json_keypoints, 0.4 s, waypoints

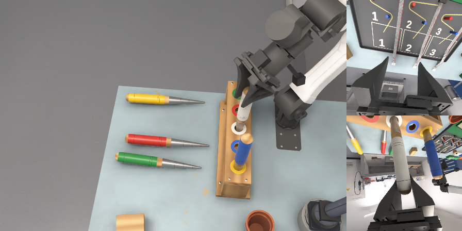R 225 -189 1056, 65 43 -63, -54 84 1, 25. L 399 297 926, 6 2 -100, 0 100 2, 75. Camera 320 307 1795, 7 -51 -86, -99 -10 -2
{"right": {"points": [147.4, -240.4, 1132.1, 237.4, -208.4, 1055.9, 212.7, -170.2, 1056.3]}, "left": {"points": [392.5, 294.4, 1046.0, 399.4, 344.8, 927.4, 399.5, 249.8, 925.1]}}

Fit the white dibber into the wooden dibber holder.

{"right": {"points": [147.6, -240.6, 1113.4, 236.4, -203.0, 1039.8, 217.1, -173.3, 1040.2]}, "left": {"points": [392.5, 294.2, 1046.1, 399.5, 344.7, 927.5, 399.5, 249.7, 925.1]}}
